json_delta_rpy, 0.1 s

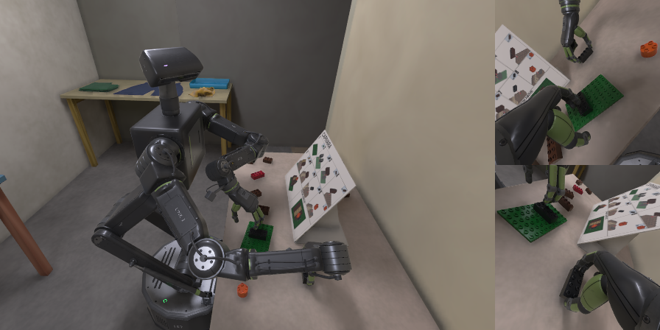R 515 -338 23, -1 -1 -100, 2 100 -1, 58, tips 15 9 125, 24 82 126, 6 82 125, -10 40 63, -21 39 57. L 310 -184 54, 1 3 -100, -97 25 0, 58, tips 15 -11 124, 24 -85 125, 7 -84 125, -10 -40 66, -22 -39 59. Base. Camera 346 -809 680, -5 85 -52, 100 7 2

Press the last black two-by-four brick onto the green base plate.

{"right": {"position": {"x": -2.5, "y": 1.2, "z": 5.0}, "rotation": {"roll": 0.0, "pitch": 0.0, "yaw": 2.7}, "grip": 0.45, "ring": {"ring_x": 0.0, "ring_y": -0.1, "ring_z": -1.4}}, "left": {"position": {"x": 0.8, "y": 18.5, "z": -0.2}, "rotation": {"roll": -0.6, "pitch": 0.2, "yaw": -3.6}, "grip": 0.64}}
